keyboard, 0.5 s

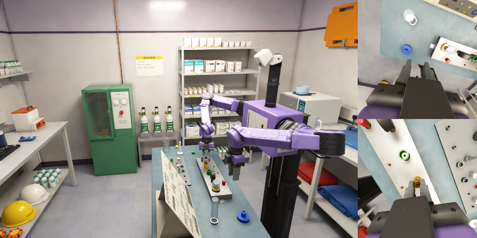R 168 706 1238, -5 96 -26, -99 -1 14, 17. L 253 579 870, 0 100 0, -24 1 97, 32. Base. Camera 792, 0 32 95, 100 1 0

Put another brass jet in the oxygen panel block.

R> d1 f4 w1 l1 x17
